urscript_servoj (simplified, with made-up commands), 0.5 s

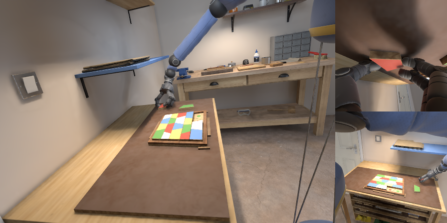R joints 69 77 -112 70 -19 39 -32, 677 -755 26, 40 50 -77, -69 71 11, 45, tips 0 -36 163, 15 34 161, -15 29 159. Torso joints 903. Base. Camera 718 419 388, -6 -94 -32, -98 11 -16
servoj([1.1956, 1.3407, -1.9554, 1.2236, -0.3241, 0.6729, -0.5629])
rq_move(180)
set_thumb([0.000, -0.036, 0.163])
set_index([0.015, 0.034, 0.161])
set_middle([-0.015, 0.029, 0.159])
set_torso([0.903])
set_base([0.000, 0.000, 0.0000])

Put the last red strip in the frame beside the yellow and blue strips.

servoj([1.2358, 1.3701, -1.9494, 1.2591, -0.3825, 0.6667, -0.5817])
rq_move(208)
set_thumb([0.000, -0.030, 0.158])
set_index([0.015, 0.027, 0.159])
set_middle([-0.015, 0.026, 0.158])
set_base([0.000, 0.000, -0.0002])
